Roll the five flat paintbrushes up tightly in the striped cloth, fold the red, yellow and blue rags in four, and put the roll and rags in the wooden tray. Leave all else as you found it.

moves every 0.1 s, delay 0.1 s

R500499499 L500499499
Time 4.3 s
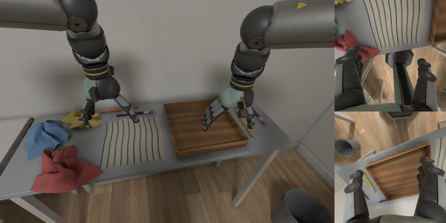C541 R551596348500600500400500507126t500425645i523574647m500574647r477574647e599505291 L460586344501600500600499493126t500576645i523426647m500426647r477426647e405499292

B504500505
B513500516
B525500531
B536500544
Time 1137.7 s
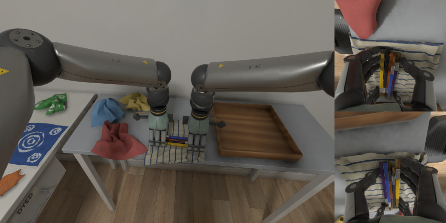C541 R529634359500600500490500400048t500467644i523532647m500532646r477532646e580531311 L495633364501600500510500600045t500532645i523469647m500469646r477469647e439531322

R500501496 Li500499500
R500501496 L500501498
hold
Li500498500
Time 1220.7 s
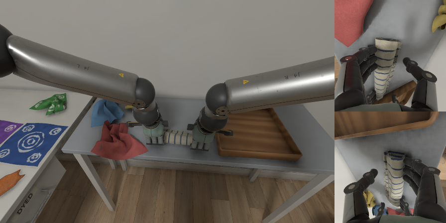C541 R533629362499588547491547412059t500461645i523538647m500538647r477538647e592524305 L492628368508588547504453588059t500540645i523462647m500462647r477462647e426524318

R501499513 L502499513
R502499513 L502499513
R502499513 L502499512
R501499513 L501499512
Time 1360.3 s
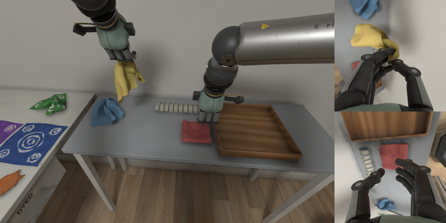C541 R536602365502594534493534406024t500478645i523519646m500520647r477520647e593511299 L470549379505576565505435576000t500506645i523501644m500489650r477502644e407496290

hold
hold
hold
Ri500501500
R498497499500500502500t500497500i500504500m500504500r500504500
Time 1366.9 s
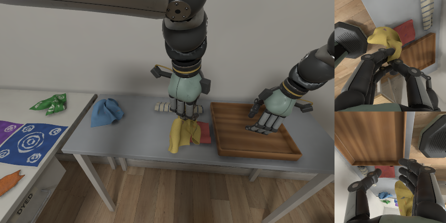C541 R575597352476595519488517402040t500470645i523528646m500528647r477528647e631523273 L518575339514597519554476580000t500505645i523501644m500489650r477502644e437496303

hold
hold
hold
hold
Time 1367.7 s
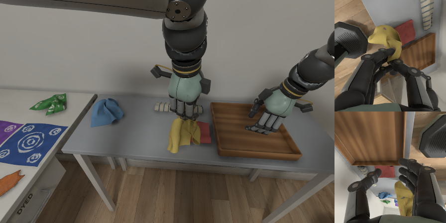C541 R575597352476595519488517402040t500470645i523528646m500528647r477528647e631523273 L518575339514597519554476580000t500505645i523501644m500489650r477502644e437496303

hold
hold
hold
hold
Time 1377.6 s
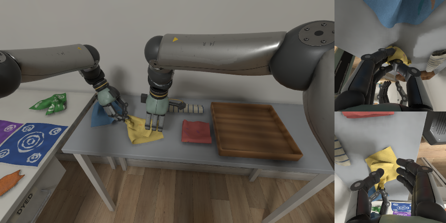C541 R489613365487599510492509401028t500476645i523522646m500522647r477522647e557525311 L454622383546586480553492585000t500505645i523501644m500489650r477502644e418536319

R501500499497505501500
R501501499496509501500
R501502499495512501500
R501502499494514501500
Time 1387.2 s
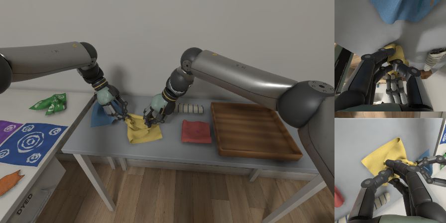C541 R484617371450587504414450512000t500497645i523499644m500513649r477495644e574551315 L454619382547587483549491587000t500505645i523501644m500489650r477502644e413535316

R512473502493512501500 L505472493503487500500
R512472502492513501500 L505471494504487500500
R512472501492513501500e499479498 L505470494504487500500
R512472501493512500500e500476497 L505470495503489500500
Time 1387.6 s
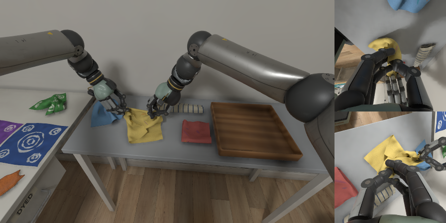C541 R489607373450587504419452533000t500497645i523499644m500513649r477495643e576547315 L456608381549587496532487594000t500505645i523501644m500489650r477502644e400531309

R511471501494511500500e500475496 L505470495502491500500e491496492
R509471501494510501500e500477495 L505469496502492501500
R508470500495510501500e498477495 L504470496502492501500
R509470499495510500500e497478495 L505469497502492501500
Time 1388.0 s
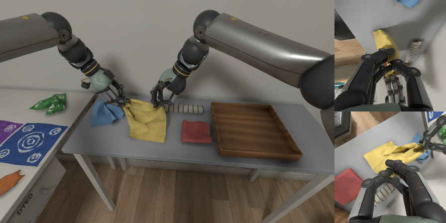C541 R493594374450587504426455550000t500497645i523499644m500513649r477495643e578536313 L458595379548587507517483597000t500505645i523501644m500489650r477502644e394528303

R509470499494510500500e496477494 L505469497502492501500
R508471500494510501500e494478494 L504469496503493501500
R508471501494510501500e494477492 L504469496503492501500
R508474499495509500500e494478492 L504472497502493501500
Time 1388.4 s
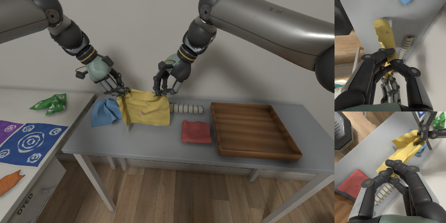C541 R496582375450587504435460565000t500497645i523499644m500514649r477495643e577526310 L459582379546588515506480598000t500505645i523501644m500489650r477502644e392524300

R507477499496508500500e494481493 L504476497502494501500
R506483500497505501500 L503484498501496501500
R504490499498503500500 L501490498500497500500
R503496499 L501495499
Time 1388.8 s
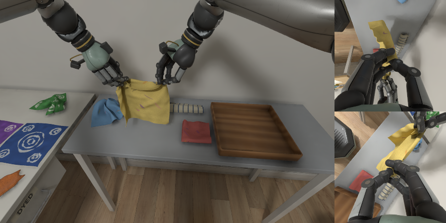C541 R499572376450587504443464574000t500498644i523499644m500514649r477495643e576518308 L460572378543588522498477597000t500505645i523501644m500489650r477502644e393520298

hold
hold
hold
hold
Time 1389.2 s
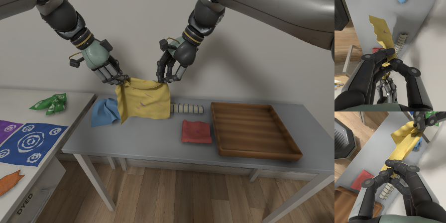C541 R499571376451587504444465575000t500498644i523499644m500515649r477495643e575518307 L460571378543588522496478597000t500505645i523501644m500489650r477502644e393519298

hold
hold
hold
hold
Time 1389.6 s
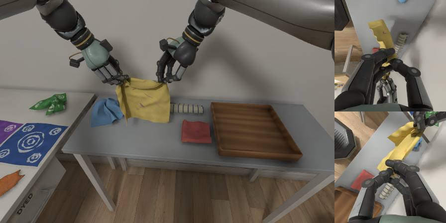C541 R499571376451587504444465575000t500498644i523499644m500515649r477495643e575518307 L460571378543588522496477597000t500505645i523501644m500489650r477502644e393519298

hold
hold
hold
hold
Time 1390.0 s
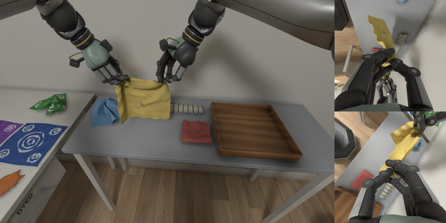C541 R499571376451587504444465575000t500498644i523499644m500515649r477495643e575518307 L460571378543588522496478597000t500505645i523501644m500489650r477502644e393519298

hold
hold
hold
hold
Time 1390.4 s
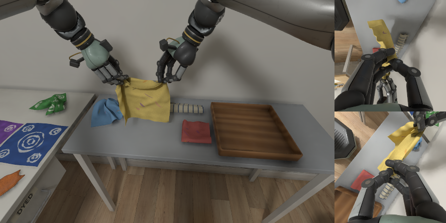C541 R499571376451587504444465575000t500498644i523499644m500515649r477495643e575518307 L460571378543588522496478597000t500505645i523501644m500489650r477502644e393519298

hold
hold
hold
hold
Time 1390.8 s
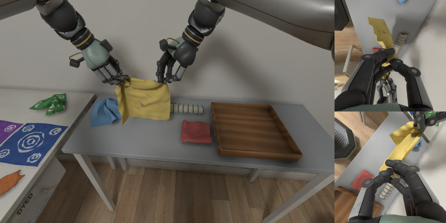C541 R499571376451587504444465575000t500498644i523499644m500515649r477495643e575518307 L460571378543588522496478597000t500505645i523501644m500489650r477502644e393519298

hold
hold
hold
hold
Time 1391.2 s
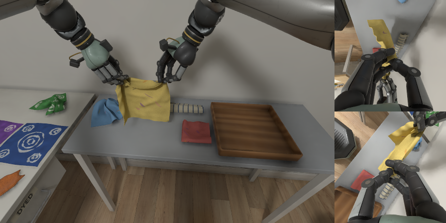C541 R499571376451587504444465575000t500498644i523499644m500515649r477495643e575518307 L460571378543588522496478597000t500505645i523501644m500489650r477502644e393519298

hold
hold
hold
hold
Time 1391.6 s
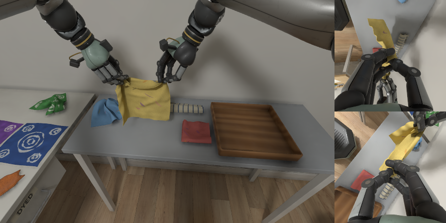C541 R499571376451587504444465575000t500498644i523499644m500515649r477495643e575518307 L460571378543588522496478597000t500505645i523501644m500489650r477502644e393519298

hold
hold
hold
hold
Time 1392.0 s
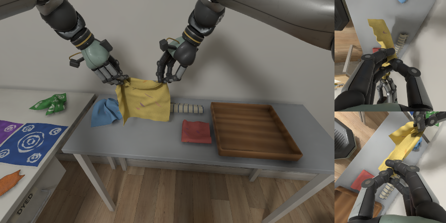C541 R499571376451587504444465575000t500498644i523499644m500515649r477495643e575518307 L460571378543588522496478597000t500505645i523501644m500489650r477502644e393519298

hold
hold
hold
hold
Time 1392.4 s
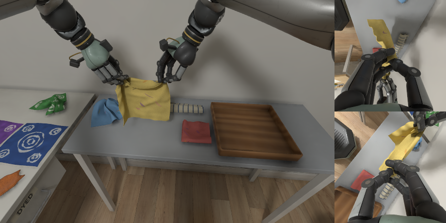C541 R499571376451587504444465575000t500498644i523499644m500515649r477495643e575518307 L460571378543588522496478597000t500505645i523501644m500489650r477502644e393519298

hold
hold
hold
hold
hold
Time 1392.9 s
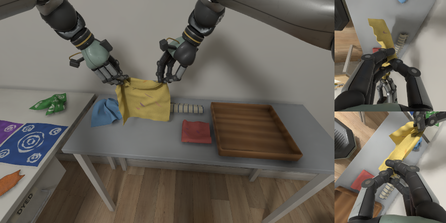C541 R499571376451587504444465575000t500498644i523499644m500515649r477495643e575518307 L460571378543588522496478597000t500505645i523501644m500489650r477502644e393519298

hold
hold
R501499495 L501499496501501501500
R501499491 L500500491501504501500
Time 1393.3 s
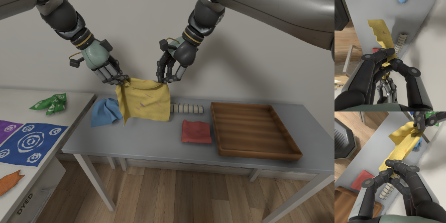C541 R499571376451587504444465575000t500498644i523499644m500515649r477495643e575518307 L460571378543588522496478597000t500505645i523501644m500489650r477502644e393519298

R501500484 L500500484502507501500
R500499478 L501501478502510502500
R500499472500500501500 L501502474503513502500
R500500469 L501502470503515502500
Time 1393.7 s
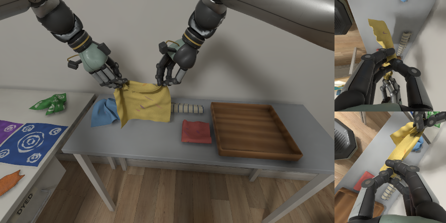C541 R499571370451587504444465575000t500498644i523499644m500515649r477495643e581518306 L460572372543588520506475597000t500505645i523501644m500489650r477502644e390520295

R499501469 L500503469503515502500
R498500469 L500503469503515503500
R499500469 L500503470503515503500
R500501470 L501503470503515502500
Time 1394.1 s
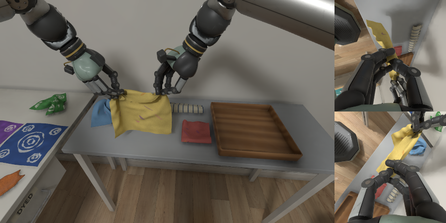C541 R498572357450586504444464575000t500498644i523499644m500514649r477495643e591521305 L460574360544589515528471591000t500505645i523501644m500489650r477502644e384522290

R500503472e514503495 L502506472502516502500e494500492
R500505475 L502508476502516503500
R501506478 L502509480502515504500
R502507482 L502510483502515504500
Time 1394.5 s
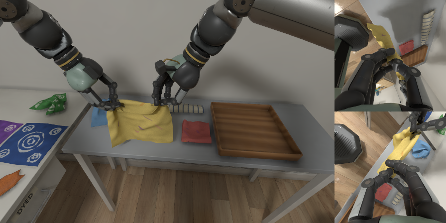C541 R498573346450587504444464575000t500498644i523499644m500514649r477495643e598523303 L461576348543590508550468581000t500505645i523501644m500489650r477502644e381522286

R502509484 L503511484502515504500
R502510485 L503512485502515504500
R502510485 L503512485502515505500
R502511487 L502513487502514505500
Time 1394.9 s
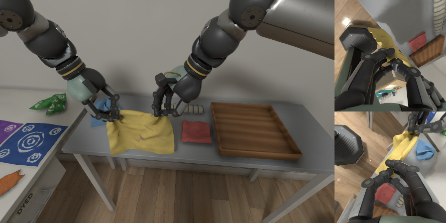C541 R499577339450586504444464575000t500498644i523499644m500514649r477495643e602526302 L462581341539592502569469566000t500505645i523501644m500489650r477502644e381522287

R502515489 L502517489502512504500
R502519491 L502520491501508502500
R501521495 L502521495501504501500
R501521498 L501521499
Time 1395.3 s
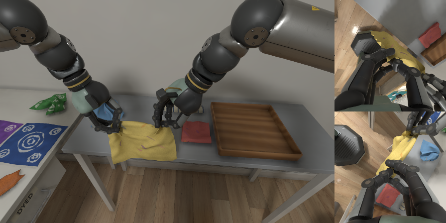C541 R499584334450586504444464575000t500498644i523499644m500514649r477495643e604530302 L462589337534594498580472552000t500505644i523501644m500489650r477502644e382523289

R501516500 L501515500e500504503
R501510500 L500510500e501501502
hold
hold
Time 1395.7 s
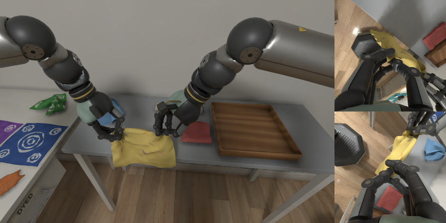C541 R499591334450586504444465575000t500498644i523499644m500514649r477495643e605535303 L462596337533594498581472551000t500504644i523501644m500489650r477502644e381525289

L501499499
hold
hold
R500500499
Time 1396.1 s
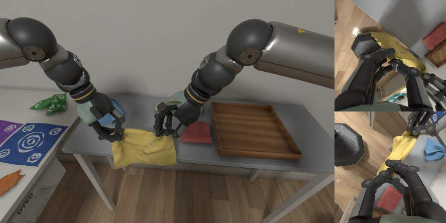C541 R499591334450586504444465575000t500498644i523499644m500514649r477495643e605535303 L462597337533594498581472551000t500504644i523501644m500489650r477502644e381525290

hold
L501499499
hold
hold
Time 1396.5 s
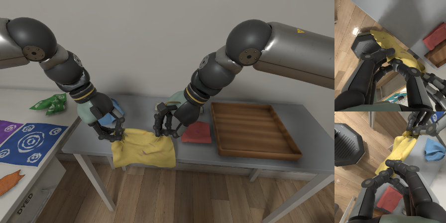C541 R499591334450586504444465575000t500498644i523499644m500514649r477495643e605535303 L462597337533594498581472551000t500504644i523501644m500489650r477502644e382525290

L501499499
hold
hold
hold
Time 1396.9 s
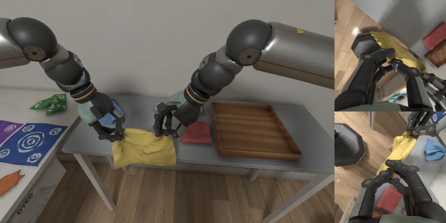C541 R499591334450586504444465575000t500498644i523499644m500514649r477495643e605535303 L462597337533594498581472551000t500504644i523501644m500489650r477502644e382525290

hold
hold
R501499499
hold
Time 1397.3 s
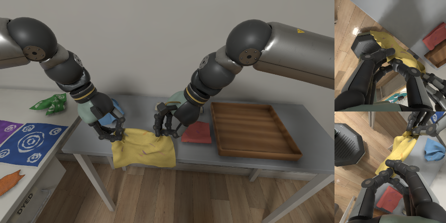C541 R499591334450586504444465575000t500498644i523499644m500514649r477495643e605535303 L462597337533594498581472551000t500504644i523501644m500489650r477502644e382525290

hold
hold
hold
hold
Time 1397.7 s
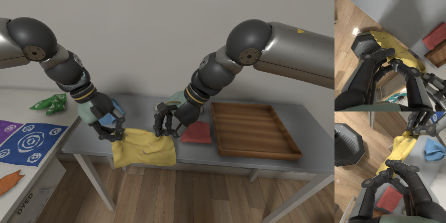C541 R499591334450586504444465575000t500498644i523499644m500514649r477495643e605535303 L462597337533594498581472551000t500504644i523501644m500489650r477502644e382525290

hold
hold
hold
R501499501 L501499501
R501500504 L501500504
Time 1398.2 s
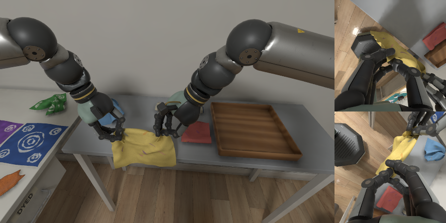C541 R499591334450586504444465575000t500498644i523499644m500514649r477495643e605535303 L462597337533594498581472551000t500504644i523501644m500489650r477502644e382525290

R502501510 L502501510
R502502515 L502502515499500499500
R503503519e494499503 L502503518
R503505521e493498503 L502505520
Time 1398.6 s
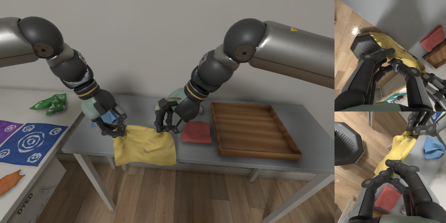C541 R500592340450586503444465575000t500498644i523499644m500514649r477495643e604535304 L463598343534594497581472552000t500504644i523501644m500489650r477502644e384525292

R503507521 L503506520
R502509519 L503507517
R502511518 L502509516
R502513518 L502511515
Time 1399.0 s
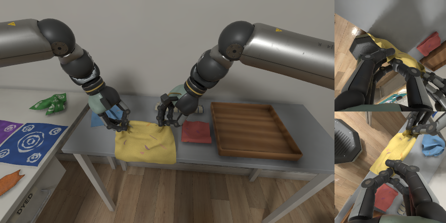C541 R500596349450586503444465575000t500498644i523499644m500514649r477495643e601535305 L464601351534594497581472552000t500504644i523501644m500489650r477502644e388525297

R503514518 L502512515
R503514517 L502511515
R502514517 L502510514
R502514517 L502511514
